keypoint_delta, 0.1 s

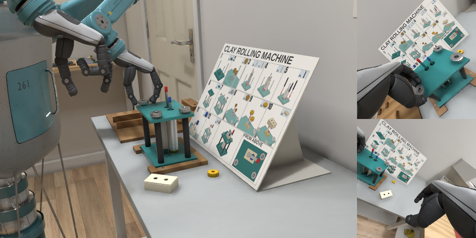R -170 130 660, 0 100 0, 100 0 8, 24, tips 15 19 125, 15 74 125, 6 43 74. L -112 241 994, 0 100 -1, -95 0 -31, 34, tips 15 -23 124, 24 -71 125, 6 -72 125. Base. Camera 393, -2 29 96, 100 8 0

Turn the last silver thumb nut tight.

R500500500495499500504499501t500500500m500501500 L499502499509500480491500526t500500500i500500500m500500500
